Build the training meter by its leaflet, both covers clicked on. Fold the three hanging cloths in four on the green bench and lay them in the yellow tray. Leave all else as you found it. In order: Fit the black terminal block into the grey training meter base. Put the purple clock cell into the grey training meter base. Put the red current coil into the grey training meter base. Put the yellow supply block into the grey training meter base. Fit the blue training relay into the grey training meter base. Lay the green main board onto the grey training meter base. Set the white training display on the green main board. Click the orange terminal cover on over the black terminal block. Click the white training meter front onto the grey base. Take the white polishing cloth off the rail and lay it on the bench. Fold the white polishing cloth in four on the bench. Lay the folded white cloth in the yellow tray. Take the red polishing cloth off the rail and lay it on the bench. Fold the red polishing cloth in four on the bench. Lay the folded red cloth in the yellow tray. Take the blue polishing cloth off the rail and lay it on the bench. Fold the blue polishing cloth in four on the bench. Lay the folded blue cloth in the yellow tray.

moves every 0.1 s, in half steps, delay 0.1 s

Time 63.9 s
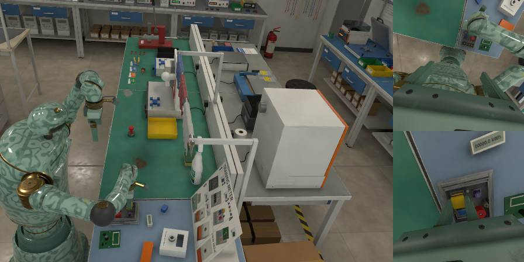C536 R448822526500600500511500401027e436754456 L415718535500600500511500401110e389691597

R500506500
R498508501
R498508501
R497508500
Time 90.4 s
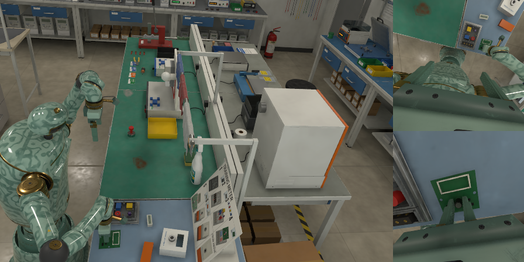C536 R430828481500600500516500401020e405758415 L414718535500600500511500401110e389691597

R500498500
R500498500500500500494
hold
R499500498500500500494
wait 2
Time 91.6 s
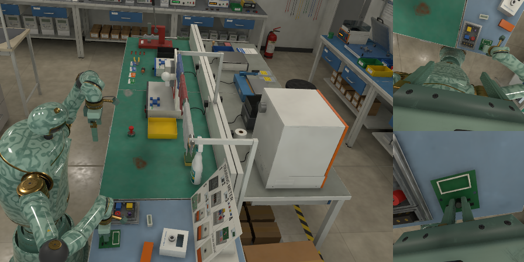C536 R430825481500600500516500401015e404756414 L415718534500600500511500401110e389691597

R508432539
R516456567498502501500
R520482591498504501500
R524498603500504500500
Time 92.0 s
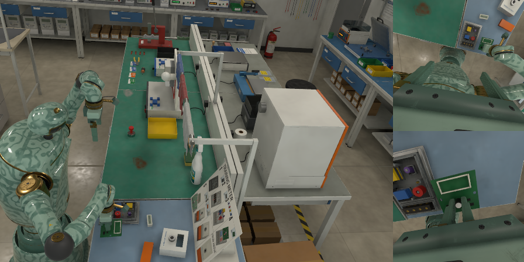C536 R432814488500600500515500401015e411751420 L414718534500600500511500401110e389691597

R524500603502504499500
R524500603502504499500
R523500599502504499500
R515514570
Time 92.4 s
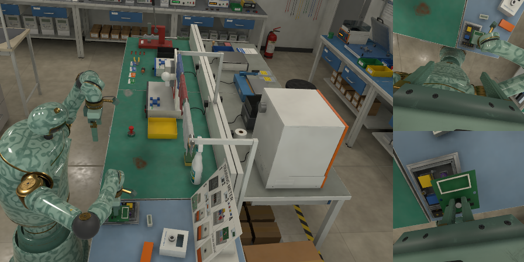C536 R438814513500600499512499401015e431747445 L414718534500600500511500401110e389691597

R508524539503502500500
R502520513
hold
hold
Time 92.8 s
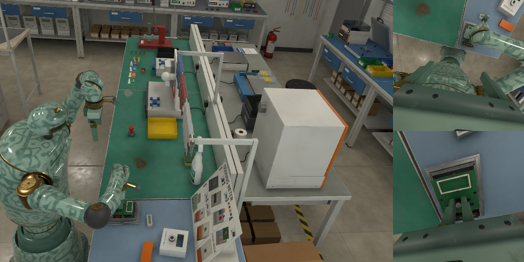C536 R439817520499600500511500401015e433749449 L415718534500600500511500401110e389691597

hold
hold
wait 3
R499498498
hold
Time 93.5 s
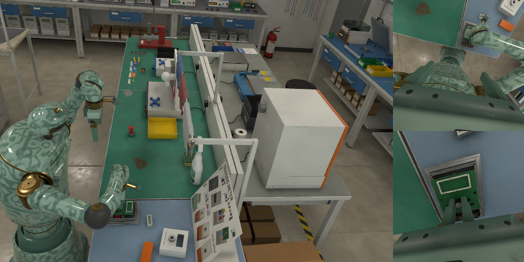C536 R439817520499600500511500401015e433749449 L415718535500600500511500401110e389691597

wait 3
R498500501
R498502501
R500506500
R500506500500500497500
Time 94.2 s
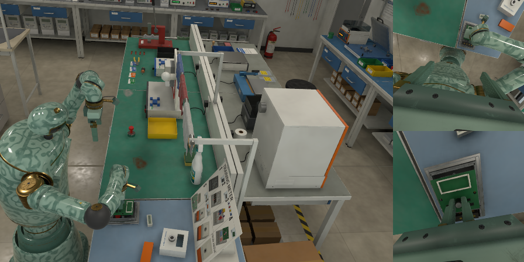C536 R439818520499600500511500401015e433749449 L415718535500600500511500401110e389691597

R499506498
R499504498500500500500
R500504500
R498506501
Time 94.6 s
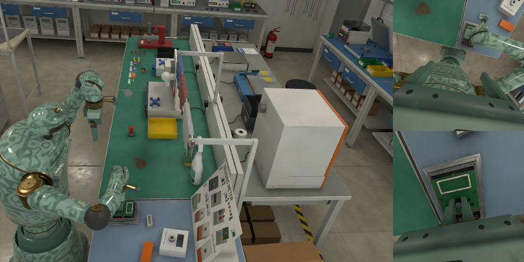C536 R439819520500600500511500401015e433750449 L414718535500600500511500401110e389691597

R498506501
R498506501
R500506500
R500500500
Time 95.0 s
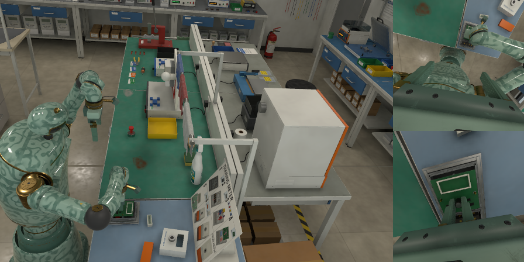C536 R439820520500600500511500401015e434751449 L414718534500600500511500401110e389691597

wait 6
R497502500
R497506500
R497508500
R497510500
hold
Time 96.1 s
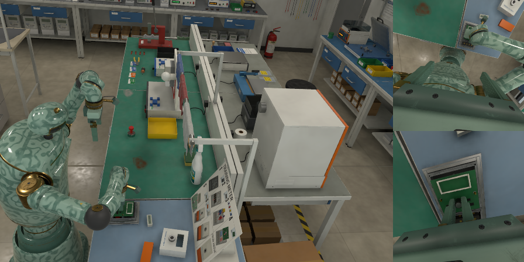C536 R439820520500600500511500401015e433751449 L414718535500600500511500401110e389691597

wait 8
R499506498
R497502500500500500511
hold
R500498500
hold
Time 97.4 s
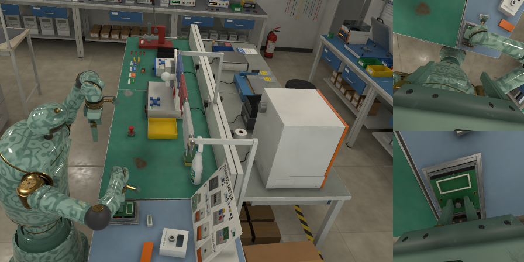C536 R439820520500600500511500401026e434751449 L415718535500600500511500401110e389691597

R500498500
hold
hold
hold
R498476501500500500503
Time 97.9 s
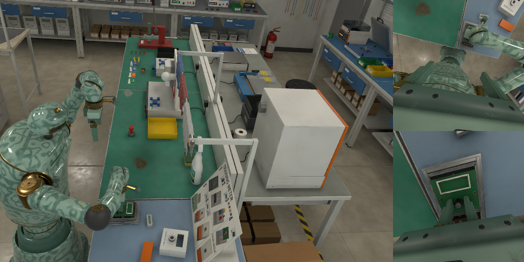C536 R439820520500600500511500401026e433751449 L415718535500600500511500401110e389691597

R504456499500500500516
R532454490500498500500
R562466480500494500513
R585480474500492500500
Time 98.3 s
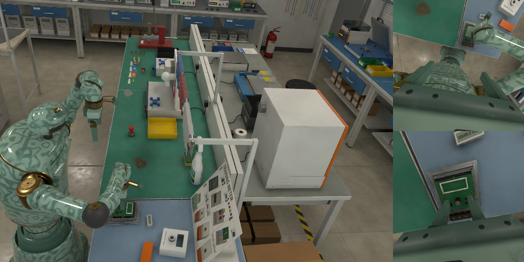C536 R444813519500600500512500401054e433747448 L414718535500600500511500401110e389691597

R594492473500494500513
R595498472499494498500
R592502471500494497508
R583520475500494497500
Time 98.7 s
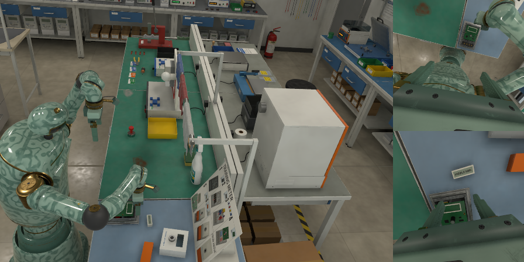C536 R463811513499600500517500401076e432748447 L415718535500600500511500401110e389691597

R567540480499494498500
R539548489
R513542498
R500526500
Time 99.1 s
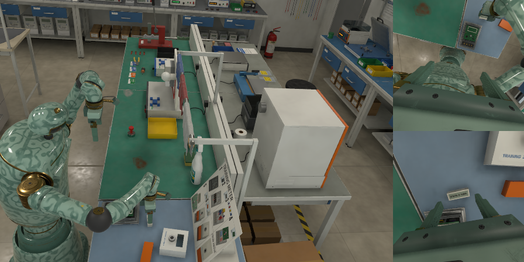C536 R475819509499600500520500402076e434754450 L415718535500600500511500401110e389691597

hold
R498500501502500499500
hold
hold
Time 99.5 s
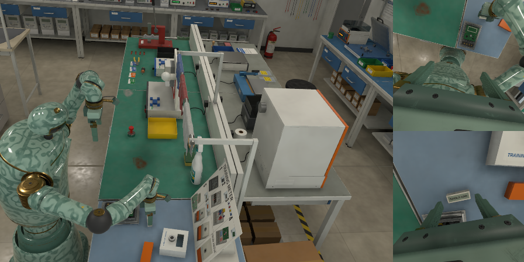C536 R474821509500600500520500402076e434756450 L415718535500600500511500401110e389691597

R500506500
R500514500500500500496
R500522500
R500524500500500500496
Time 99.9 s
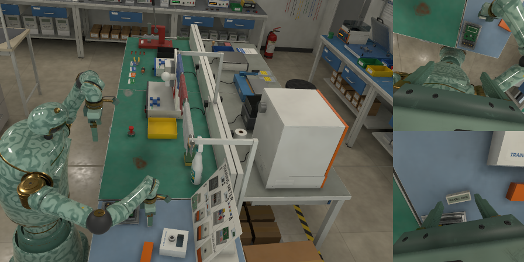C536 R474823509500600500520500402072e434757450 L415718535500600500511500401110e389691597

R500522500
R500516500
hold
hold
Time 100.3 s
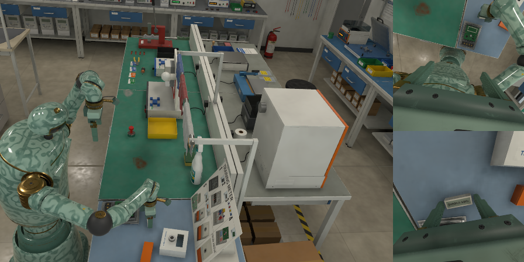C536 R475828509500600500520500402070e434760450 L415718535500600500511500401110e389691597

hold
hold
R500498500500500500493
hold
R498500501500500500493
